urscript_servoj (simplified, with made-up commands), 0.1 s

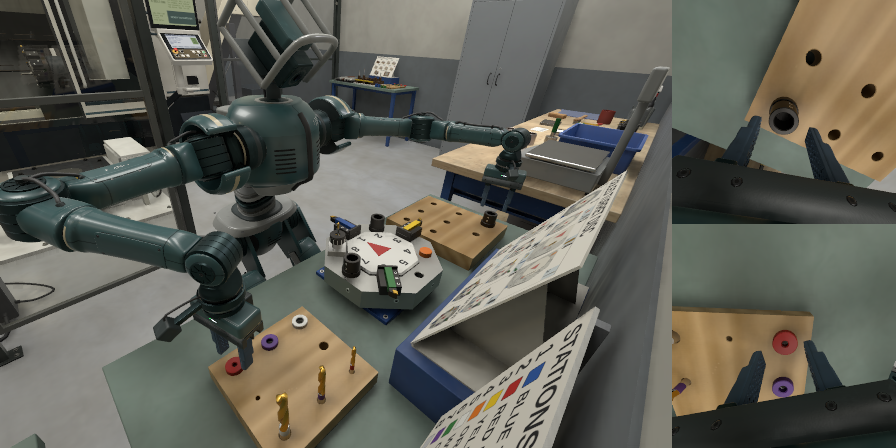R joints 111 89 -117 116 -92 84 -70, 350 -416 872, 0 0 -100, -99 -13 0, 47. L joints 87 48 -80 58 84 -95 -74, 570 421 919, 0 0 -100, -99 -12 0, 54. Torso joints 335. Base. Camera 687 -593 1350, -51 69 -51, 79 61 4
right: servoj([1.9295, 1.5460, -2.0369, 2.0319, -1.6096, 1.4692, -1.2173])
right: rq_move(145)
left: servoj([1.5187, 0.8411, -1.4005, 1.0038, 1.4673, -1.6617, -1.2919])
left: rq_move(130)
set_torso([0.335])
set_base([0.000, 0.000, 0.0000])

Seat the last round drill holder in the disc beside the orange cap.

right: servoj([1.9295, 1.5449, -2.0368, 2.0316, -1.6094, 1.4697, -1.2167])
left: servoj([1.5031, 0.8414, -1.4001, 1.0006, 1.4645, -1.6456, -1.2952])
